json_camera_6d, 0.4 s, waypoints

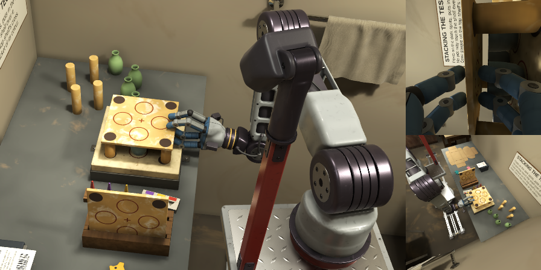R -87 -25 1669, -97 -22 -10, -22 68 70, 13, tips 19 -16 146, 18 13 145, -18 13 146, -18 -15 146. Base. Camera 2054, 9 -70 -70
{"arm": {"position": [-0.087, -0.025, 1.669], "rotation": [0.082, -0.698, 0.711, -0.224, 0.683, 0.696], "gripper": 0.013, "thumb": [0.019, -0.016, 0.146], "index": [0.018, 0.013, 0.145], "middle": [-0.018, 0.013, 0.146], "ring": [-0.018, -0.015, 0.146]}, "base": [0.000, 0.000, 0.000]}

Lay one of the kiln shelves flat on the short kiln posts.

{"arm": {"position": [-0.080, -0.024, 1.669], "rotation": [0.082, -0.698, 0.712, -0.222, 0.683, 0.696], "gripper": 0.020, "thumb": [0.019, -0.017, 0.146], "index": [0.018, 0.019, 0.147], "middle": [-0.018, 0.018, 0.147], "ring": [-0.018, -0.018, 0.146]}, "base": [0.000, 0.000, 0.000]}
